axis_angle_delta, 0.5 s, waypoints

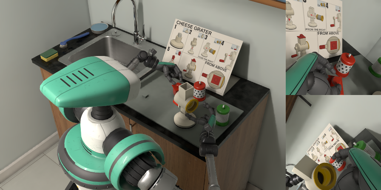R 488 26 137, -1 100 0, 100 1 8, 87, tips 15 -4 124, 24 97 126, 6 98 126, -10 40 66, -22 39 60. L 582 293 98, 1 -80 -60, -100 -1 0, 15, tips 15 -26 124, 16 -68 125, 6 -43 73, -10 -40 65, -21 -39 59. Base. Camera -317 -853 1201, 40 66 -63, 84 -54 -4

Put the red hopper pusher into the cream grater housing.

right position: 0.0 0.0 0.0; gripper: 8.7; thumb: 0.0 0.0 0.0; index: 0.0 0.0 0.0; middle: 0.0 0.1 0.0; ring: 0.0 0.0 0.0; little: 0.0 0.0 0.0
left position: 0.0 -0.9 -1.6; rotation: -0.03 -0.96 0.28 0.1; gripper: 0.0; thumb: 0.0 -0.3 0.1; index: 0.0 0.8 0.0; middle: 0.0 0.0 0.1; ring: 0.0 0.0 0.0; little: 0.0 0.0 0.0
base: 0.0 0.0 0.0
